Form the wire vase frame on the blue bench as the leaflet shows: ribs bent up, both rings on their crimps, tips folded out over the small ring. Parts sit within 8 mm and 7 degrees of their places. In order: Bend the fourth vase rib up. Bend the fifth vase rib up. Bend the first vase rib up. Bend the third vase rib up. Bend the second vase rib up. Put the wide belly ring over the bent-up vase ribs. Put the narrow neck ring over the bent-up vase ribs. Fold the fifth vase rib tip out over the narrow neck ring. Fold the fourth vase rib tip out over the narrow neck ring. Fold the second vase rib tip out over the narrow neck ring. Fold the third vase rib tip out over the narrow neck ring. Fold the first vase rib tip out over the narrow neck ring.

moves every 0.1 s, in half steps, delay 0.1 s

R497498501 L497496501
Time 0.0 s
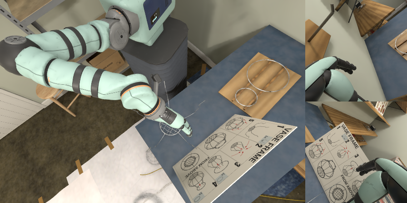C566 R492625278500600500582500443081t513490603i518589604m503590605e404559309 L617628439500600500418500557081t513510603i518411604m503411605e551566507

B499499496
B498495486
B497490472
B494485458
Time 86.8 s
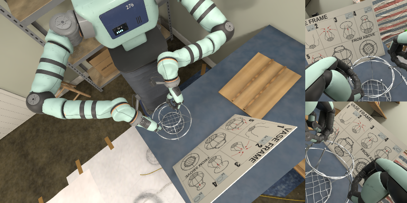C566 R468669286516598510578493438000t515534590i516541591m505538553e371609297 L485663306460588476426484566000t515465591i516458592m505463552e544636374

R498498499500500500500 Lt501490494i502508494m500500502
R499496497 Lm500500503
L497500498t501488493i502510493
Rt503518487i504484487 Lt502484489i503513489
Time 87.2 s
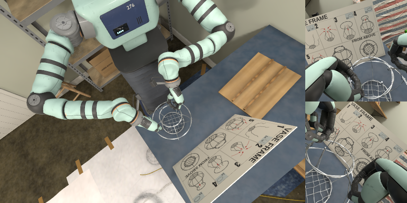C566 R468669286516598510578493438000t515535590i516541591m505538553e371609297 L486663305460588476426484566000t515465591i516458592m505463554e544636374

hold
Lt502488492i503511492m500500498
Lt501491494i502508494
Rt503517488i504485488 Lt501495496i502504496m500500498
Rt502513491i503489491m500501498 Lt500499498i501501499m500500498
R499500497t502511492i503491492m500500499 L498500495500502500500t500500498i500500499
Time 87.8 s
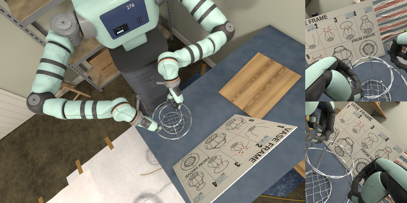C566 R468669286516598509578493438000t515535590i516541591m505538553e371609297 L485663305460588476426484566000t515465591i517457591m505463553e544636373

R499498497t501503496i501500497m500500502 L498500495500506500500m500500501
R499492497t500493499i500509500m500497506 L498500492t500499499m500500503
R499486497t500489501i499513502m500497507 L497498489m500500504
R503480499500502500500t500491501i499510502m500500507 L496494486
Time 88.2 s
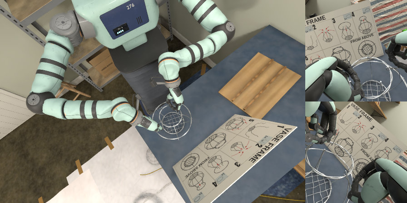C566 R469668286516598509578493438000t515534589i517544590m505537555e371608297 L485663305459588477428484568000t514466590i517456591m505463554e544636373

R507476504500504500500i499505501m500501505 L495492488
R516478509500504500500t500499500 L496490491
R525484517i500499500 L498490495
R532490520t500501501i500499500 L500492496m500501501
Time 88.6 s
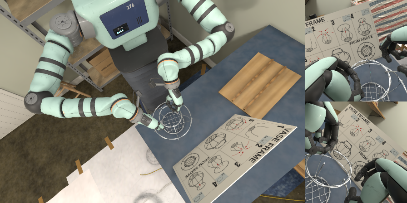C566 R471663287516598509577493436008t515525590i515554592m505536562e372606297 L485661303459588477428484568000t514466590i517456591m505463556e543635372

R532496520e541498493 L500494496
R523500516 L498496495
R509502505t500501500i500499500 L498498496
Rt500501500 Li500502499
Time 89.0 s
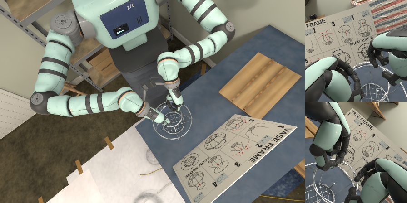C566 R477662292516598509576493436007t515526591i515553592m505536562e378606296 L485660303459588477428484568000t514466590i517456591m505464557e543634371

hold
Lt500498499
R499504497502502501500t500504500i500495500 L501500498500502500500
R498508496502504501500 L505500503500504500500
